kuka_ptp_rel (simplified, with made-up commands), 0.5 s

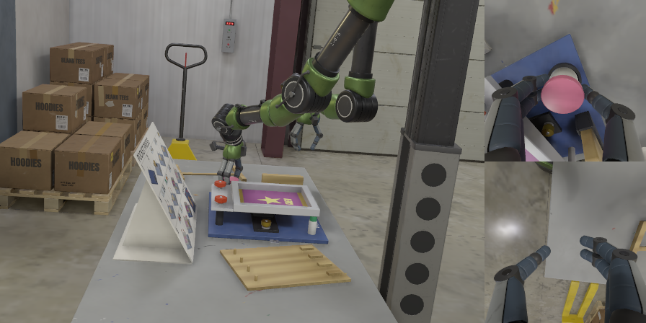R joints 53 -8 107 -40 -105 -86, 216 -513 141, 0 0 -100, 91 42 0, 45, tips 0 -32 145, 12 30 147, -12 31 147. L joints -42 26 49 40 -63 97, 448 -195 56, 2 1 -100, -34 -94 -2, 43, tips 0 29 145, 12 -31 146, -12 -32 147. Torso joints 835. Base. Camera 225 1589 587, 10 -96 -24, -99 -13 8

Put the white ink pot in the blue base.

R: GRIP(45.1)
L: PTP_REL {A1 -0.04, A2 0.36, A3 -1.26, A4 0.31, A5 0.71, A6 -0.63}
L: GRIP(38.2)
L: SET_thumb({thumb_x 0.0, thumb_y 13.1, thumb_z 3.2})
L: SET_index({index_x 0.0, index_y -9.9, index_z 2.0})
L: SET_middle({middle_x 0.0, middle_y -9.9, middle_z 2.0})
